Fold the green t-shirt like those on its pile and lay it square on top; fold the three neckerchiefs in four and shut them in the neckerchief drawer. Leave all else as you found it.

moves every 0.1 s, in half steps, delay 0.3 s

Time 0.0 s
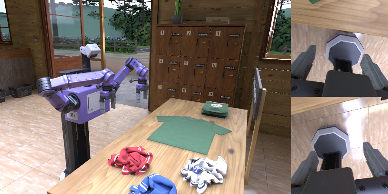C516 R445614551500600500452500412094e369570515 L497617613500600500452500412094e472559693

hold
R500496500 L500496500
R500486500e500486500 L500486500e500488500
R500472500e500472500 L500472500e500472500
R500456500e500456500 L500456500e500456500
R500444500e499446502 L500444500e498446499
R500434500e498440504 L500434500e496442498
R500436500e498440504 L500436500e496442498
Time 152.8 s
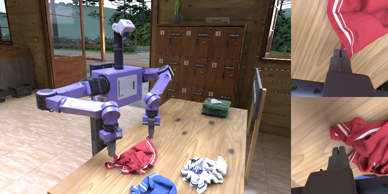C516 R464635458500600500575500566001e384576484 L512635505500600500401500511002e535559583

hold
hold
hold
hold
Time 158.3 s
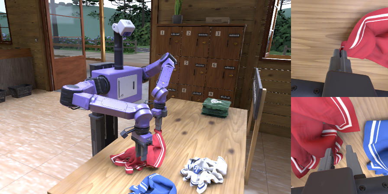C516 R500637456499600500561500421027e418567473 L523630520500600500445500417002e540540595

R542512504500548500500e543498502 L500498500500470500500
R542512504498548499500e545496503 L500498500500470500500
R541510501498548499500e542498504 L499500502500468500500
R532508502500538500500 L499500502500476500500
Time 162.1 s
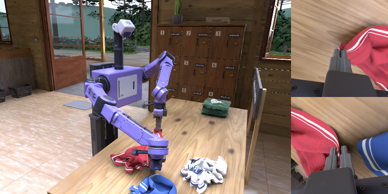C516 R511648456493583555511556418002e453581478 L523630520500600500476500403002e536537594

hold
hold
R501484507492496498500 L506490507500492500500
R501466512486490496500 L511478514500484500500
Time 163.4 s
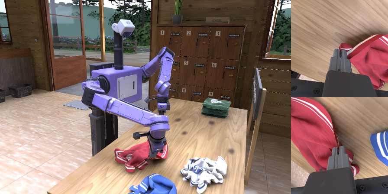C516 R512635461491593537524538411002e442567474 L527622525500600500495500400002e536530600

R524416553484476491500 L545436560502474501500e507462567
R523414555484474491500 L546436558502474501500e504464568
R523414555484474491500 L544434558501474498500e501466569
R525414556484474491500 L544436558501474498500
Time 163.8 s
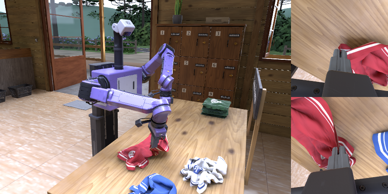C516 R514624466491596525535526410002e438561475 L532614531500600500509500400002e538525608

R526414554484476491500 L543436559500474500500
R526416554484476491500 L545436560502474501500
R526416554484476491500 L546436558502474501500
R525414556483476490500 L546434558502474501500
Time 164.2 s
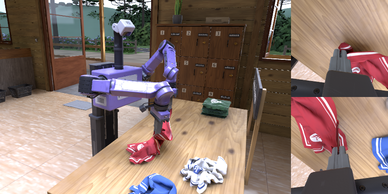C516 R519608476494599514550515415002e439552477 L541602542500600500526500403002e538518622

R525414556484476491500e516460523 L544434558501476498500e491484562
R525418556488476492500e522464523 L545434556501478498500
R525424556495478497500 L545434556500484500500
R527428556498480499500 L546434554502486501500
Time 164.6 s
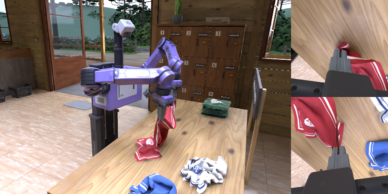C516 R522597483497600505560506420002e440547479 L547593550500600500538500407002e537515630

R528430555500482500500 L544434553502488501500
R527432556500482500500 L545434551500488500500
R525430556500482500500 L545432551500488500500
R525430556500480500500e535470538 L544432553500488500500e493498539
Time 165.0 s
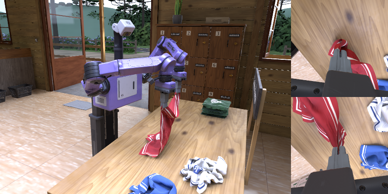C516 R527584492500600500570500428002e444541484 L554583559500600500547500412002e536513640

R527430556500480500500e536472541 L544432553501488498500e495500535
R527432556500480500500e537472544 L544434553501490498500
R527430556500482500500e537470548 L545434551503488499500
R527430556501482498500 L545434551502488501500
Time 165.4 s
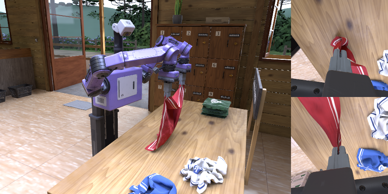C516 R531572501500600500577500436002e450535490 L562572567500600500553500415002e535512647

R524434553501482498500 L541436550502490501500
R517452539 L532454537500492500500
R510474522
hold
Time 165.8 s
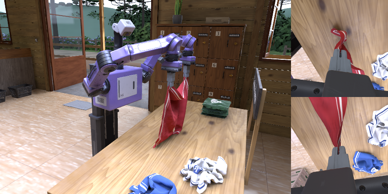C516 R536561510500600500583501444002e456530497 L569561575500600500558500419002e534512651

hold
hold
hold
hold
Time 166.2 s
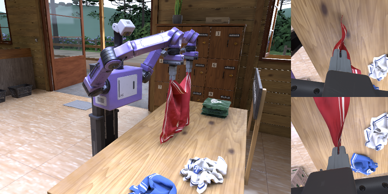C516 R538555515500600500586500449002e459527502 L573555580500600500561500421002e533511653

hold
hold
hold
hold
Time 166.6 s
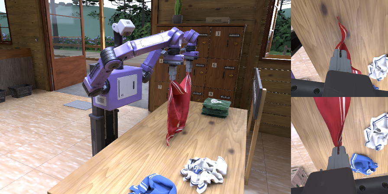C516 R538555515500600501586500449002e459527502 L573555580500600500561500421002e533511653

hold
hold
hold
hold
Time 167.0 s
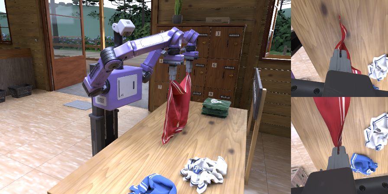C516 R538555515500600501586500449002e459527502 L573555580500600500561500421002e533511653

hold
hold
hold
hold
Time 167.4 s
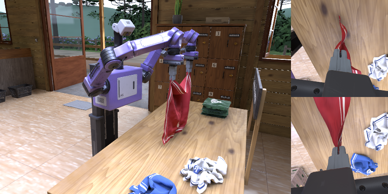C516 R538555515500600501586500449002e459527502 L573555580500600500561500421002e533511653

hold
hold
hold
hold
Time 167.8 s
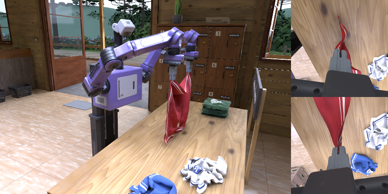C516 R538555515500600501586500449002e459527502 L573555580500600500561500421002e533511653

hold
hold
hold
hold
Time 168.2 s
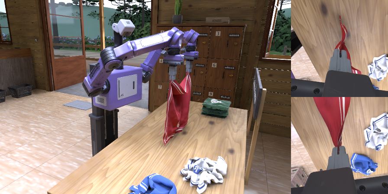C516 R538555515500600501586500449002e459527502 L573555580500600500561500421002e533511653

hold
hold
R500496485504500495500 L513496491494500504500
R501494470509502491500 L525492479488500508500
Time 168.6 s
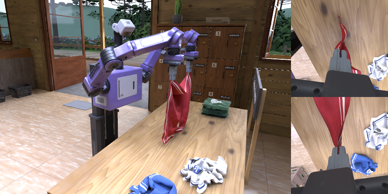C516 R538555515500600501586500449002e459527502 L573555580500600500561500421002e533511653

R501490454515504487500 L536490470482498510500
R502490448516506485500 L540490466481498509500
R500490447518506484500 L541490464478498510500
R499488449516506483500 L540488466478498510500e536524484
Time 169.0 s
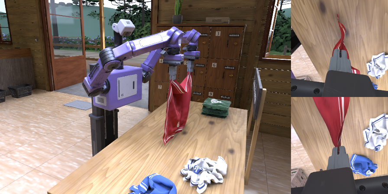C516 R538554512504600504585499448002e457529499 L576554578497600495561498421002e535512651

R500488452516506483500 L542488466478498510500
R501488450516506483500 L542488466478498510500
R503488451516506483500 L542488466478498510500
R501488450516506483500 L540488466480498511500
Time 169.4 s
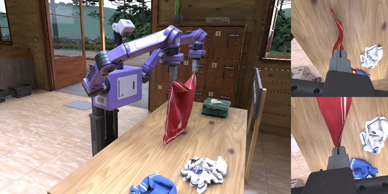C516 R538553504512598512584496445002e454531495 L582553572492599485562493422002e539515649

R501488450516506485500e483526475 L540488466480498511500
R500490452516506485500 L537490467481500509500
R501492465511504490500 L529492476484500506500
hold
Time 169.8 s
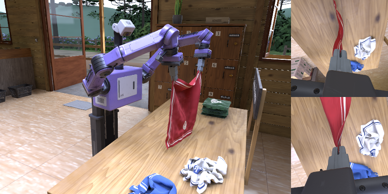C516 R538551496522595521581494442002e451534491 L588551567486595474563488424002e544518645

hold
hold
hold
L500500500
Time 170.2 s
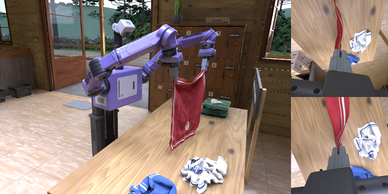C516 R538550491528593526580493440002e449537488 L593550563483592466564484425002e548522641

hold
hold
hold
hold
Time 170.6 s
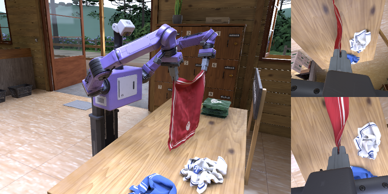C516 R538550491528593526580493440002e449537488 L593550563483592466564484425002e548522641

hold
hold
hold
hold
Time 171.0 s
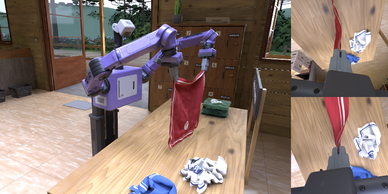C516 R538550491528593526580493440002e449537488 L593550563483592466564484425002e548522641

hold
hold
hold
hold
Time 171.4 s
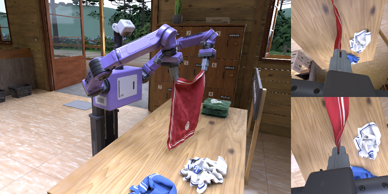C516 R538550491528593526580493440002e449537488 L593550563483592466564484425002e548522641

hold
hold
hold
hold
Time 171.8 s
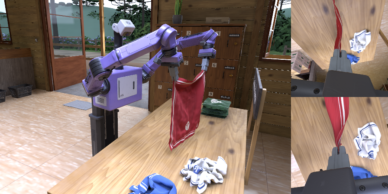C516 R538550491528593526580493440002e449537488 L593550563483592466564484425002e548522641

hold
hold
hold
hold
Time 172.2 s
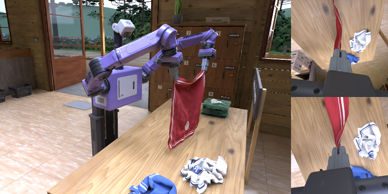C516 R538550491528593526580493440002e449537488 L593550563483592466564484425002e548522641

R496508500501500498500 L498508504
R493516501503500497500 L497516507499500502500
R490524502 L496524509497500503500
R488526501503500497500 L496526509
R488528501503500497500 L496528509497500503500
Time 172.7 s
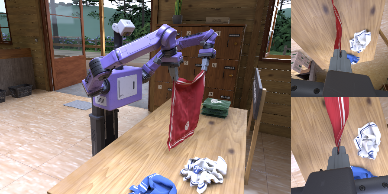C516 R538550491528592526580493440002e448538487 L593550563483592466564484425002e548522642

R488528501 L495528511
R486528507 L490528513
R482528510 L484528515
R478530514 L480530515e500506538
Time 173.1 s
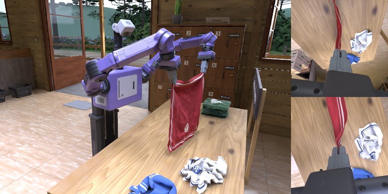C516 R536555491529591528579493440002e444540484 L592555565481592464564484425002e548522646

R477530516 L477530516
R477530516 L477530516
R477532516502500501500 L476532518
R470536522 L469536523499502502500
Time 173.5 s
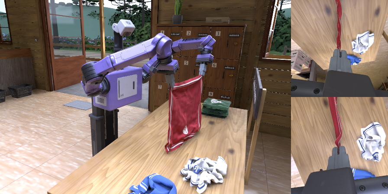C516 R534559493530591528579493440002e439543481 L590559567481591464564484425002e548523652

R461542528503500503500e462524482 L461540528501504503500
R453546536505498504500e457526483 L454544534501504503500
R449548538504498506500e457524484 L450546537503506503500
R450546537504498506500e456524486 L449548538503506503500
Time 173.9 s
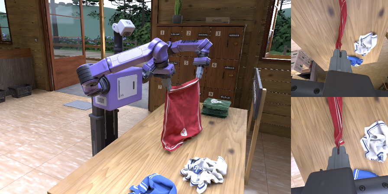C516 R530565496530591529579493439002e434545479 L586565570480591464564484425002e547524659

R450548537504500506500 L450548537503506503500e501528555
R450548537504500506500 L450550537503506503500e510544560
R449548538504500506500 L450548537503506503500e519558559
R448544538505500509500 L448544538504506506500e519562555
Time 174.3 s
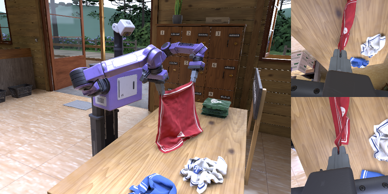C516 R523572501527591530580496440002e429548477 L579571575478591465562485423002e546525665

R447540539506500511500 L447540539507506508500e516558547
R445536539507498514500 L446536541509506509500e512554541
R444536540509498515500 L444534540509508509500e510552535
R444534540509498515500 L444534540509508509500e508554535
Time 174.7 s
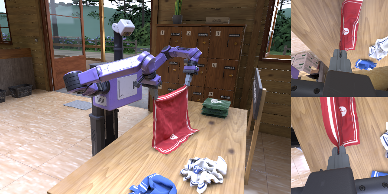C516 R514580508524591533580501439002e420553475 L570580582475591468559488420002e549536677

R444534540509500515500 L444534540510508511500e510554531
R444534540509500515500 L446536541510508511500e508556530
R444534540509500515500 L446536541510508511500e505552528
R444536540508500517500 L446536541509506509500e501552527
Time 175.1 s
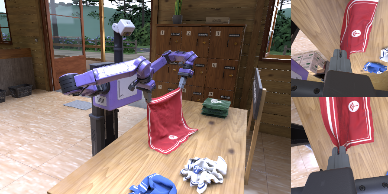C516 R506585514518592536580508440002e417555475 L562585588470591473557494418002e550542681

R445534539509500515500 L447534539511506509500
R448528538509498515500 L448528538510506511500
R450522537509498515500 L450522537509506513500
R453518536510500516500 L451518535508506512500e497546521
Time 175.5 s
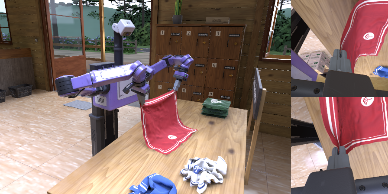C516 R497591520511591540578517440002e412557475 L553591594464591479554502416002e551551686

R453516536510500516500 L453516536509504513500e497548521
R453516536511500514500 L453516536509504515500e495546520
R451516535511500514500 L453516536509504515500e492538516
R451516535511500514500 L453516536509504515500
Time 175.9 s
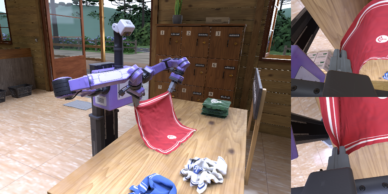C516 R489595526503589545577526442002e409559475 L545595600458589485551509414002e551557690

R454516534509500513500 L454516534508504512500
R467510524507500510500 L467510524507504510500
hold
hold
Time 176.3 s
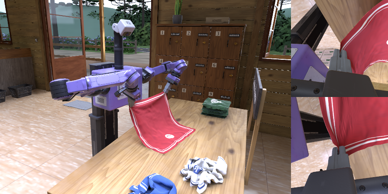C516 R482598532497586550574536444002e405561476 L538598606451586490548517414002e550565693

hold
L500500500
hold
R500500500
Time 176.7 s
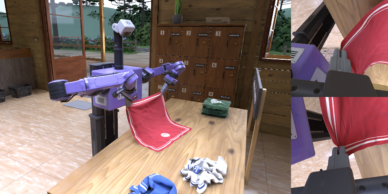C516 R477599535493585553573540445002e404562476 L534599609447585493546521414002e549568695

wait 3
R509506491501500503500 L509506489
R517512482 L520512481502500501500
R523518473 L529518471
R527520470501500503500 L531520466503498503500
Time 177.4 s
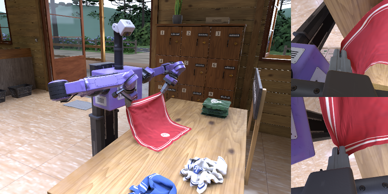C516 R478599535493585553573541445002e404562476 L534599609447585493546521414002e549567694

R527520470501500503500 L531520466e521468468
R527520470 L530520468501498503500e522474466
R527520470501500503500 L532520469502498501500
R529522471 L533522467504498502500
